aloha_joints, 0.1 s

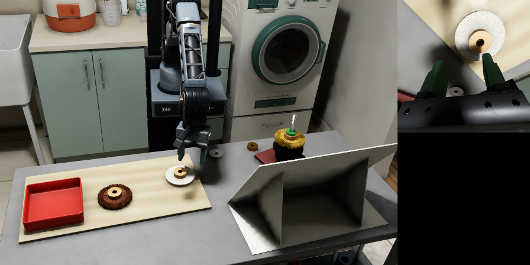R joints -2 35 94 -3 45 -155, 571 10 89, 10 -4 -99, -35 -94 0, 56. Torso joints 524. Camera 1489 -114 814, -82 12 -57, 12 99 4
[-0.034, 0.617, 1.646, -0.057, 0.782, -2.712, 0.60, 0.524]

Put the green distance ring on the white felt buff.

[-0.156, 0.505, 1.755, -0.184, 0.669, -2.549, 0.60, 0.524]
